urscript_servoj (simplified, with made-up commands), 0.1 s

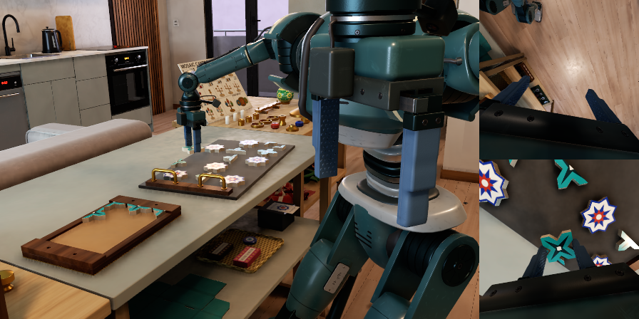R joints 84 112 -107 86 93 -68 -37, 195 -667 72, 0 -1 -100, -19 98 -1, 50. L joints 2 109 12 100 111 -100 13, 357 472 339, 0 0 -100, 0 100 0, 110. Torso joints 391. Base. Camera 589 792 479, -34 -89 -29, -93 36 -3
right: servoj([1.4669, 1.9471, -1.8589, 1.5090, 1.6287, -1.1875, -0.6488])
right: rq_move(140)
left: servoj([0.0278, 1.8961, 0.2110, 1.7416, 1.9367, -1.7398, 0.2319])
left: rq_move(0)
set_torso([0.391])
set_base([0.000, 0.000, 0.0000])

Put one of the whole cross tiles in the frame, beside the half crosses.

right: servoj([1.4779, 1.9122, -1.8207, 1.6661, 1.5637, -1.2309, -0.4174])
right: rq_move(154)
set_base([0.000, 0.000, -0.0001])
